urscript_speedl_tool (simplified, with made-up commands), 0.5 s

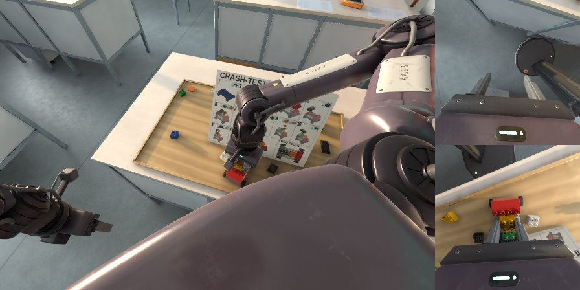R 83 578 265, 0 100 0, -85 0 52, 31. L -333 509 56, 0 100 0, 99 0 -15, 74. Base. Head -30 59. Camera 677, 0 86 51, 100 0 0

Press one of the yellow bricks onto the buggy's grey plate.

right: speedl(in_tool([0.001, -0.001, 0.035, 0.00, 0.00, 0.00]), a=5)
right: rq_move(212)
left: speedl(in_tool([0.000, 0.000, 0.000, 0.00, 0.00, 0.00]), a=5)
left: rq_move(84)
set_base([0.000, 0.000, 0.000])
set_head([0.00, 0.00])
